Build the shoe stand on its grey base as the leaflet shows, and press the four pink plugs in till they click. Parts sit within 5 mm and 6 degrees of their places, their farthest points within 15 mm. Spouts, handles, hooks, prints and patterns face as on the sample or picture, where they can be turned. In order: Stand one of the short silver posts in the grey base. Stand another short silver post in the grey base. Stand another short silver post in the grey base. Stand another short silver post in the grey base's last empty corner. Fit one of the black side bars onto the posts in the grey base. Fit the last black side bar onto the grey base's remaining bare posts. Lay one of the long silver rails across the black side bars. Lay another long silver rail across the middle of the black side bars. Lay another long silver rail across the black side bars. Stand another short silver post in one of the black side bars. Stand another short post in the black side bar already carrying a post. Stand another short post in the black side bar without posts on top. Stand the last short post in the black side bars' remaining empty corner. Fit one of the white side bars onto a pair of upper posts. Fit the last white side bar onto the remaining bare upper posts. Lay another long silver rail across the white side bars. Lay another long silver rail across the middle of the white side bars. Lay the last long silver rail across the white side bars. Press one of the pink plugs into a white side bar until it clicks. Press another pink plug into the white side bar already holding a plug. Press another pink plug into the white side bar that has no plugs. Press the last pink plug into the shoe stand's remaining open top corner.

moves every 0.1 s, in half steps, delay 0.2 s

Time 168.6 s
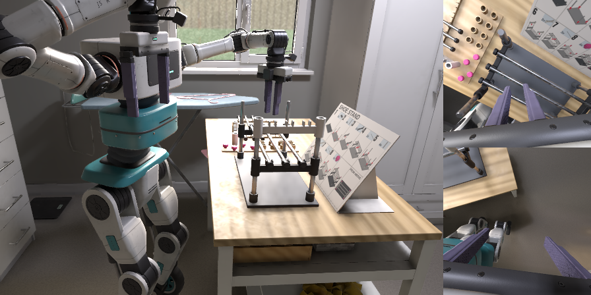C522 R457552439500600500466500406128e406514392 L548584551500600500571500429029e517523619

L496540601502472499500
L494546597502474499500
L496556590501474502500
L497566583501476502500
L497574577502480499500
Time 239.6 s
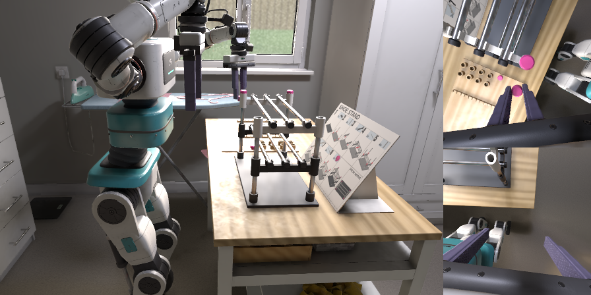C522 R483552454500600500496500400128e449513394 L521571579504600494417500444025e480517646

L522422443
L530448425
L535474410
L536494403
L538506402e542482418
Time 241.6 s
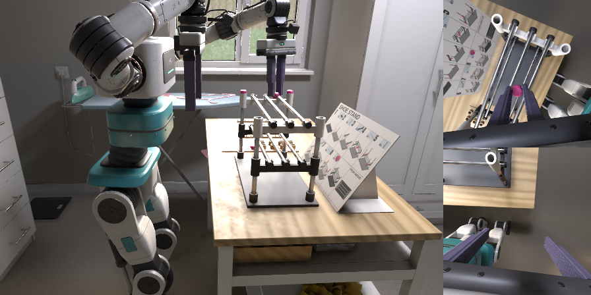C522 R483552454500600500496500400128e448513394 L545558511504600494417500444025e506506579

B494500457
R497500497 L496498495 B492500445
B491501439
B491501438
B493500444
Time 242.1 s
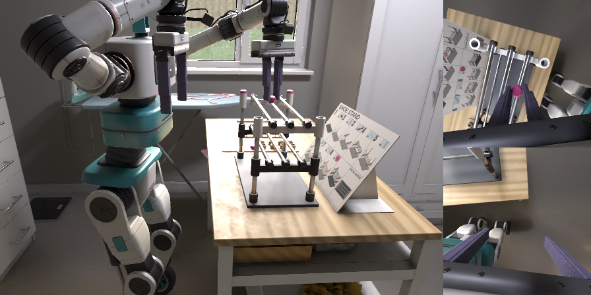C522 R466552445500600500479500402128e422514391 L537558490503600494409500459025e510506564

B494500455
B496500471
L503500503 B498500488
L504500505498500501500
R503500501
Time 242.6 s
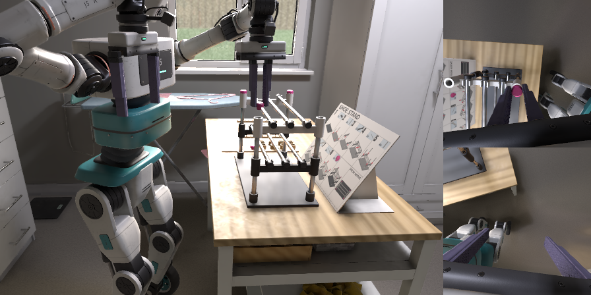C522 R450552439500600500465500406128e399514393 L528558474503600493404501473025e512506551

hold
hold
hold
hold
L500520504
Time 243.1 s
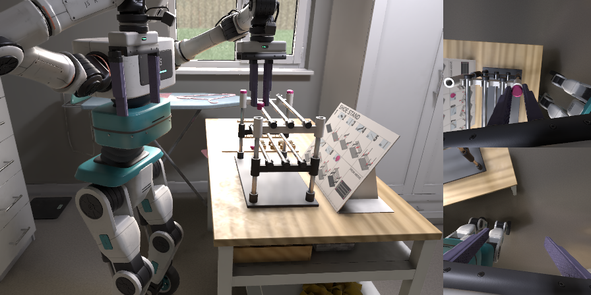C522 R451552440500600500466500406128e400513393 L528558475502600493404500473025e512506552

L499540509
L500542506
L499534503
L500526500501500502500
L502520499503500501500
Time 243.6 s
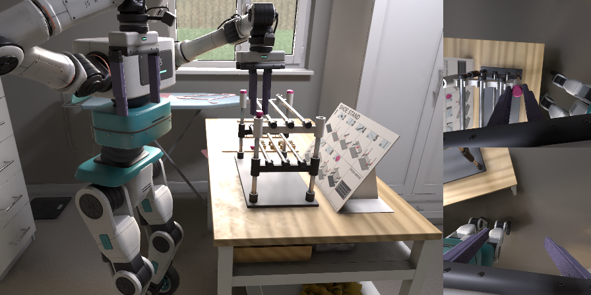C522 R451552440500600500466500406128e400513393 L528566476502600493404500473025e515510554

L503526501
L504532500503500503500
L504534500
hold
hold
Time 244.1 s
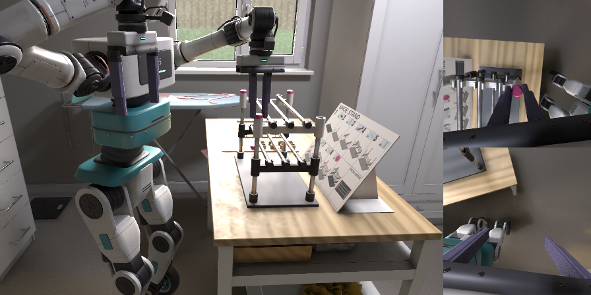C522 R450552440500600500466500406128e400513393 L528567476501600493404499473025e515511554

L500518500502500499500
L497504499501500497521
L497500499500500500500
hold
hold
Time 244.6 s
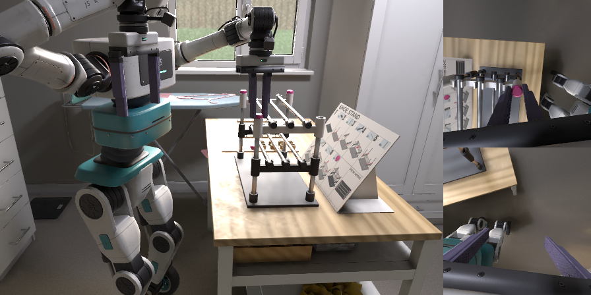C522 R451552440500600500466500406128e400514393 L528567476502600493404500472025e515510554

hold
hold
L501496502
L500476511e495480509
L501456523
L506460556
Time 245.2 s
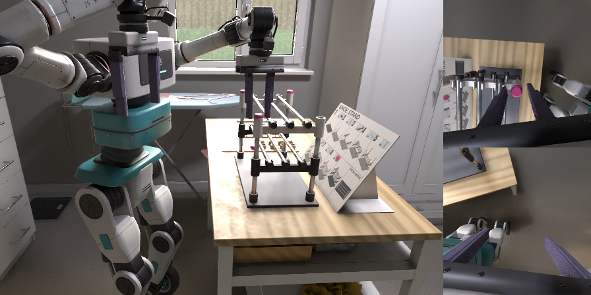C522 R451552440500600500466500406128e400513393 L528566476502600493404500473046e514509555

L509474589500500500497
L512488608
L509496611503500501500e510498604
L509498611e502500601
L508496609e497506598
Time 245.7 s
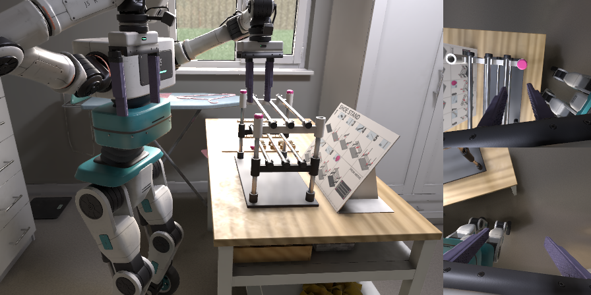C522 R451552440500600500466500406128e400513393 L530558497503600492404500472046e518506578

L509496611e490512597
L511496610e484514593
L510496608503500503500e480516588
L508496609e474516584
L510496608
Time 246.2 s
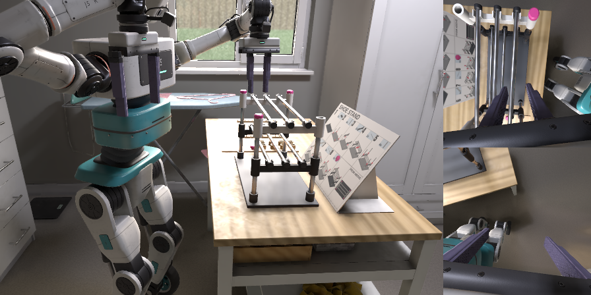C522 R451552440500600500466500406128e400513393 L533557528502600493404500472043e514509606

L511496610
L511498610
L510502608504500500500
L508518605
L507538597e453534560
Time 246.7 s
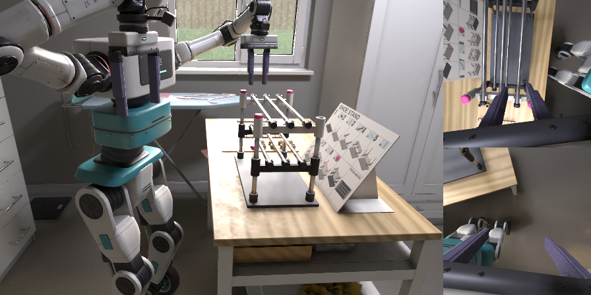C522 R451552440500600500466500406128e400513393 L535556559501600494404500472043e504517628

L506566578
L506586558
L505600543
L504604531
L502604525
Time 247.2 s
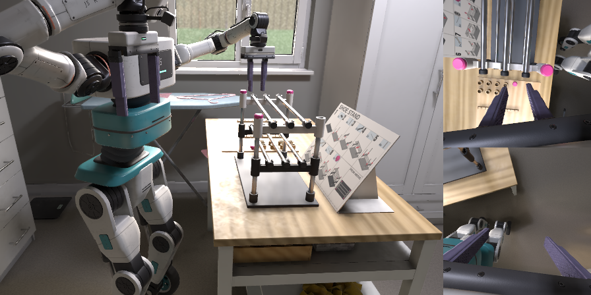C522 R451552440500600500466500406128e400513393 L537573581501600495404500472043e492529642

L502606525
L504606524
L503604523
L501602523
L501598523
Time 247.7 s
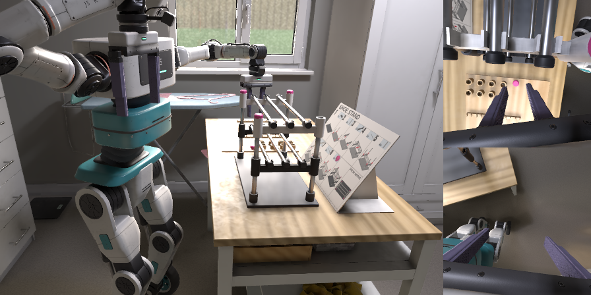C522 R451552440500600500466500406128e400513393 L538603588501600495404500472043e486536647

L501578519
L503556514
L500528506
L501508502
L500500500
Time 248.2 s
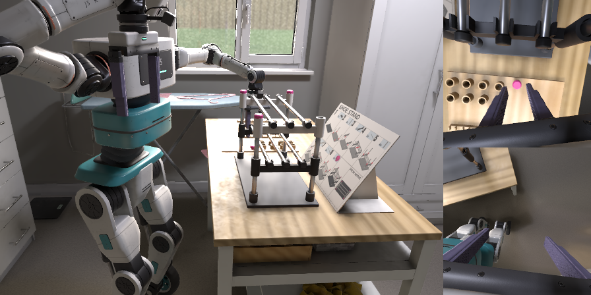C522 R451552440500600500466500406128e400513393 L538625593501600496404500472043e486538647

hold
L500502500
L500522500
L500544500503500501500e518500491
L499550498e520502490
L502540499e512502493
